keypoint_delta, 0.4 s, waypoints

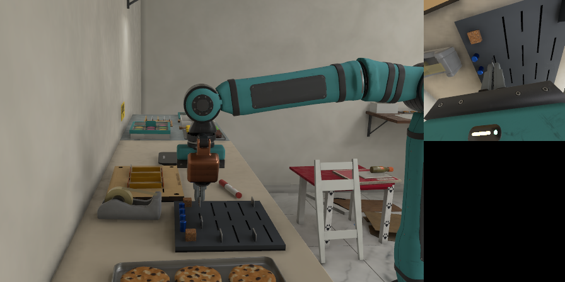R -20 340 985, 0 100 0, 100 0 9, 2. Base. Camera 404, 1 20 98, 100 -3 0

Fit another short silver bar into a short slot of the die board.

R448476646505500502496500501 B500500500
